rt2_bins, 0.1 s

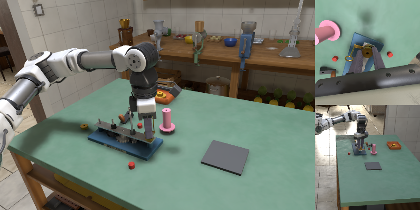R 560 -259 71, 0 0 -100, -91 -42 0, 25. Base. Camera 51 -495 458, 82 33 -47, 34 -94 -6

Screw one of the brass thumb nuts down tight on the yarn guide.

0 128 128 128 128 128 128 161 128 128 128
